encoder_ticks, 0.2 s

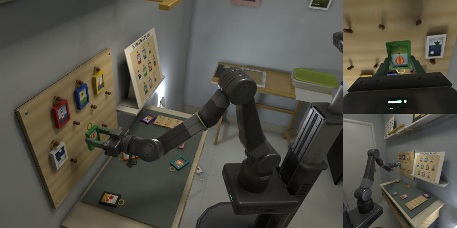R joints -11 36 88 -127 45 -41, 763 43 344, 91 -41 -5, 41 91 1, 57. Torso joints 419. Base. Camera 574 741 953, -10 -80 -59, -100 8 6
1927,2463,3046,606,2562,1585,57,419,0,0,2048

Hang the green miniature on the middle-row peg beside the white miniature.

1941,2482,3012,561,2554,1595,47,419,0,0,2048
